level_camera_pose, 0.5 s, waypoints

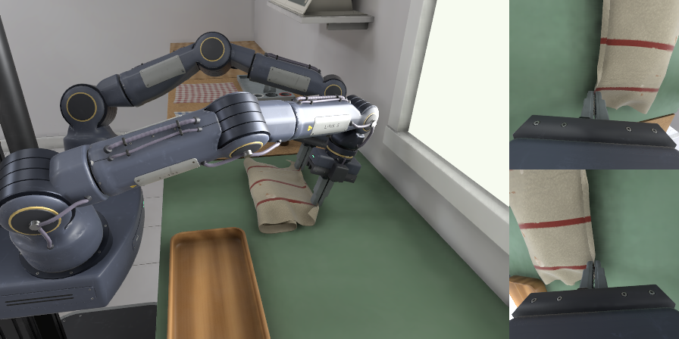R 154 504 766, -31 95 -5, 94 31 15, 2. L 130 503 940, -31 95 -4, -94 -31 -15, 2. Base. Camera 538, 0 48 88, 100 -1 0
R538626441469595495594531515002 L533626485469595496406469485002 B500500500

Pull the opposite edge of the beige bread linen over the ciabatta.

R538627441469595495594531515022 L533627485469595496406469485022 B500499500
